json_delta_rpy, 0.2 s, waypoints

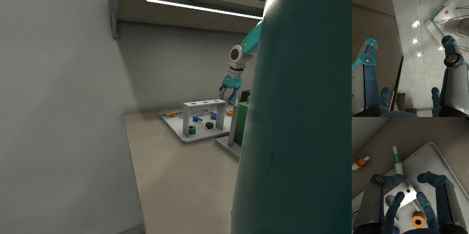R 258 -805 54, 21 -22 -95, -84 45 -30, 37, tips 0 -25 123, 25 0 123, 0 25 123, -25 0 123. L 357 398 277, 0 0 -100, 0 -100 0, 126, tips 0 73 123, 73 0 123, 0 -73 123, -73 0 123. Base. Head -60 20. Camera 123 -80 219, 47 -81 -35, -86 -51 0

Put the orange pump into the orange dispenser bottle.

{"right": {"position": {"x": 24.2, "y": -24.9, "z": -1.3}, "rotation": {"roll": 3.4, "pitch": -1.1, "yaw": 7.5}, "thumb": {"thumb_x": 0.0, "thumb_y": -0.2, "thumb_z": 0.1}, "index": {"index_x": 0.3, "index_y": 0.0, "index_z": 0.1}, "middle": {"middle_x": 0.0, "middle_y": 0.3, "middle_z": 0.1}, "ring": {"ring_x": -0.7, "ring_y": 0.0, "ring_z": 0.0}}, "left": {"position": {"x": 0.2, "y": 0.0, "z": -0.1}}, "base": {"forward": -0.1, "left": 0.0, "turn_left": 0.0}}
